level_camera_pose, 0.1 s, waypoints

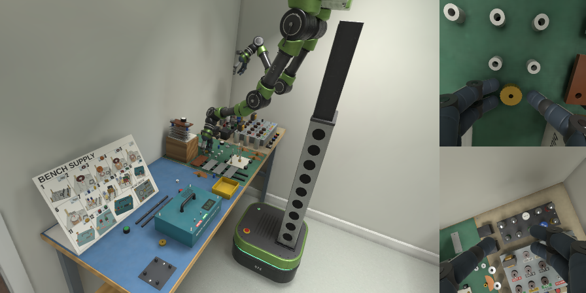R 154 313 1777, -31 93 20, 67 6 74, 42, tips 0 -30 145, 12 29 147, -12 29 146. L -21 738 1355, 0 100 0, -45 0 -89, 33, tips 0 26 145, 12 -25 147, -12 -25 146. Base. Camera 1556, 4 46 89, 100 -9 0
R538578694469593520567506574042t500500500i500500500m500500500 L495685589500600500455500411033t500500500i500500500m500500500 B500500500

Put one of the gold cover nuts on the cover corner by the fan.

R538578694469593520567506574041 L495684589500600500456500410027t500495500i500505500m500505500 B500499500
